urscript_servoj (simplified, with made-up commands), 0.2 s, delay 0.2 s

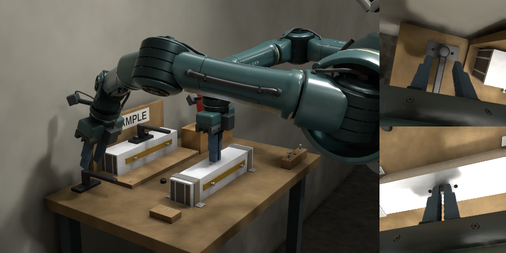R joints 94 15 -99 93 -86 82 -103, 438 -2 73, 0 0 -100, 1 -100 0, 6. L joints 103 24 -123 64 -81 54 41, 663 202 77, 37 1 -93, 2 -100 0, 34. Torso joints 369. Base. Camera -158 971 497, 54 -79 -29, -82 -57 0
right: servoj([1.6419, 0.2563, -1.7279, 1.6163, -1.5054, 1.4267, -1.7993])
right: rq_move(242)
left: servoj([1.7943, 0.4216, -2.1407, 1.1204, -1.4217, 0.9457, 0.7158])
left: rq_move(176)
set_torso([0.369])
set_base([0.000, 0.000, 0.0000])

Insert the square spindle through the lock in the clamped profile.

right: servoj([1.6411, 0.2566, -1.7290, 1.6177, -1.5068, 1.4253, -1.7981])
right: rq_move(212)
